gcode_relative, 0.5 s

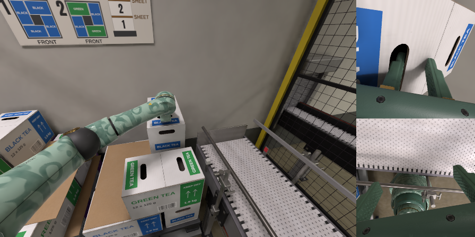R 274 -448 742, -1 1 -100, -65 -76 0, 110. L 768 278 626, 67 34 -66, 58 31 75, 32. Base. Head 17 33. Camera 204 27 997, 80 25 -55, 29 -96 0

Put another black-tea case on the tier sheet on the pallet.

T2 G91 G1 X1.0 Y-15.3 Z-78.1 A0.0 B-0.3 C2.9 S28.5
